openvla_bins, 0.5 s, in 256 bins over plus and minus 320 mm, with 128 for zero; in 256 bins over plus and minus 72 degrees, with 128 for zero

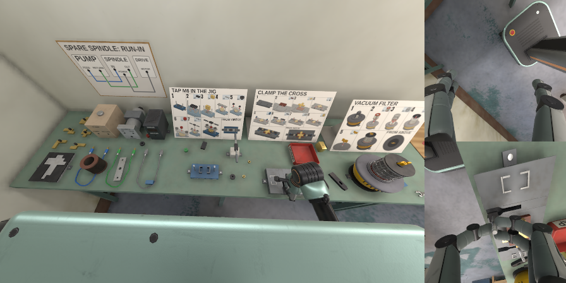R 363 222 670, 21 49 85, 19 -87 46, 0, tips 0 -11 130, 12 7 131, -12 5 130. L -328 419 654, 0 54 84, 75 56 -36, 126, tips 0 75 145, 12 -74 147, -12 -74 147. Base. Camera 1609, 0 -54 -84

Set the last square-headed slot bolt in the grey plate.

127 129 130 128 128 128 0 128 128 128 128 128 128 128 128 128 128 128 128 128 128 128 255 128 128 128 128 128 128 128 128 128 128 128 128
